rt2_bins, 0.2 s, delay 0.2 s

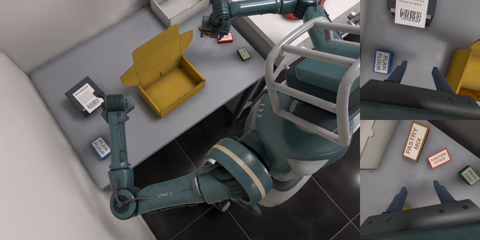R 526 -197 107, 21 -11 -97, -74 -67 -9, 68. L 498 321 107, 23 -1 -97, -5 -100 0, 65. Base. Camera 61 410 1121, 25 -23 -94, -67 -74 1

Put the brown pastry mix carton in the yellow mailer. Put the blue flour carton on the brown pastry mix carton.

0 151 102 119 138 140 90 61 123 162 119 127 144 129 67 128 128 128
